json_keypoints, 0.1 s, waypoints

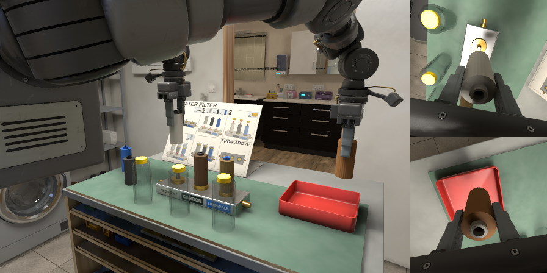R 675 -361 206, 0 0 -100, -98 -19 0, 41. L 500 91 250, 0 0 -100, 98 20 0, 41. Base. Camera -55 -561 402, 71 67 -23, 69 -73 -1
{"right": {"points": [674.5, -360.9, 325.8, 704.8, -354.9, 205.9, 644.9, -366.4, 205.7]}, "left": {"points": [499.7, 91.0, 369.8, 529.7, 96.9, 249.8, 469.9, 84.8, 249.8]}, "base": [0.0, 0.0, 0.000]}

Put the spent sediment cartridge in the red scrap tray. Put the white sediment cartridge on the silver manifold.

{"right": {"points": [674.0, -361.7, 324.8, 699.1, -355.9, 204.9, 649.6, -366.1, 204.7]}, "left": {"points": [500.9, 90.9, 369.0, 525.6, 95.4, 249.0, 475.9, 86.2, 249.1]}}
